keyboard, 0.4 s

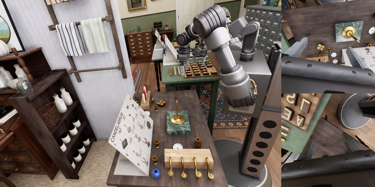R 409 499 1199, 0 100 0, 62 -1 -79, 76. L 232 435 951, 0 100 0, -45 0 -89, 110. Base. Camera 780, -8 51 85, 99 15 0

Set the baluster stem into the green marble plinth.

B 18 0 0.3
